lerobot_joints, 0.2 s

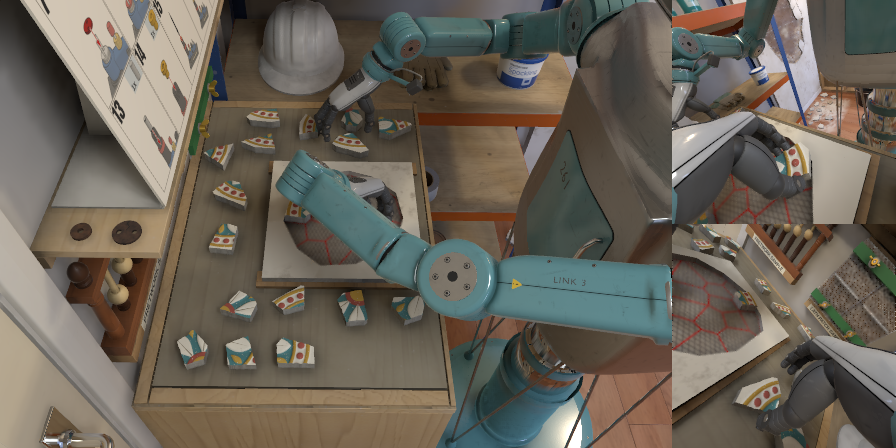R joints 1 54 2 119 50 -68 10, 428 -364 60, 0 0 -100, 98 22 0, 73, tips 15 3 124, 21 91 126, 4 91 126. L joints 70 -15 -69 40 95 -92 -65, 384 -105 63, -29 18 -94, 53 85 0, 39, tips 16 -18 124, 21 -73 125, 4 -72 125. Torso joints 362. Base. Camera 486 497 842, -3 -62 -79, -100 3 1
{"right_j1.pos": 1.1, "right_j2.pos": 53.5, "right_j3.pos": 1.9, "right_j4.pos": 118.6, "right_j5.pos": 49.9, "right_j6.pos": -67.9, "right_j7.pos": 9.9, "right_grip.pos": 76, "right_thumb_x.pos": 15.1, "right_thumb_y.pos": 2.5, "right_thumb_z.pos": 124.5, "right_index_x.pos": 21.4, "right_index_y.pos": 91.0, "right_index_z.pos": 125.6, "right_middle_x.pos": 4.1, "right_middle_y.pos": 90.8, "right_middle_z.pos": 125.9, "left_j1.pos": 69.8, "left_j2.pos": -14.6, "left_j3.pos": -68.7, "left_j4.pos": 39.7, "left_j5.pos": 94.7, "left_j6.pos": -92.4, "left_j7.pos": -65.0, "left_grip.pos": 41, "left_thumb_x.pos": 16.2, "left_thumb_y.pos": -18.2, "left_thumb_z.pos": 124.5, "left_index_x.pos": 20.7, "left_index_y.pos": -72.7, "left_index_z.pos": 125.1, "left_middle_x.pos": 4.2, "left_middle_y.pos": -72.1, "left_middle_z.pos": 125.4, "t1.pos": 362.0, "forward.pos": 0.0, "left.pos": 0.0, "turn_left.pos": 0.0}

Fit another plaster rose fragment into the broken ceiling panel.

{"right_j1.pos": 1.1, "right_j2.pos": 53.5, "right_j3.pos": 1.9, "right_j4.pos": 118.6, "right_j5.pos": 49.9, "right_j6.pos": -67.9, "right_j7.pos": 9.9, "right_grip.pos": 76, "right_thumb_x.pos": 15.2, "right_thumb_y.pos": 2.6, "right_thumb_z.pos": 124.5, "right_index_x.pos": 21.4, "right_index_y.pos": 91.4, "right_index_z.pos": 125.5, "right_middle_x.pos": 4.2, "right_middle_y.pos": 90.5, "right_middle_z.pos": 125.9, "left_j1.pos": 70.3, "left_j2.pos": -16.3, "left_j3.pos": -68.8, "left_j4.pos": 36.2, "left_j5.pos": 94.4, "left_j6.pos": -92.5, "left_j7.pos": -67.8, "left_grip.pos": 26, "left_thumb_x.pos": 15.3, "left_thumb_y.pos": -26.1, "left_thumb_z.pos": 122.6, "left_index_x.pos": 21.3, "left_index_y.pos": -66.8, "left_index_z.pos": 124.1, "left_middle_x.pos": 4.3, "left_middle_y.pos": -69.4, "left_middle_z.pos": 124.7, "t1.pos": 362.1, "forward.pos": 0.0, "left.pos": 0.1, "turn_left.pos": 0.0}
